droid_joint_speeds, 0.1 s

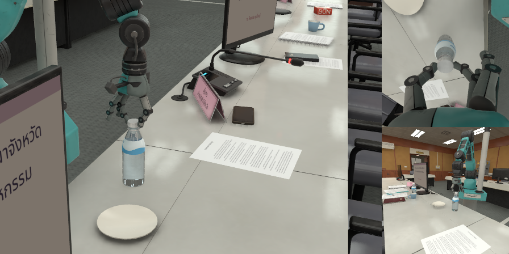R joints -66 25 130 0 26 -143, 167 325 178, 0 -1 -100, -87 -49 0, 25, tips 0 -21 121, 19 66 122, 0 19 123, -19 65 122. Camera 1225 -114 650, -80 46 -39, 48 88 5

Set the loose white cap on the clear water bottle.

[0.00, 0.01, 0.01, 0.00, -0.01, 0.00, 0.75, 0.000, -0.108, 0.031, 0.000, 0.000, 0.000, 0.000, 0.162, 0.052, 0.000, 0.000, 0.000]
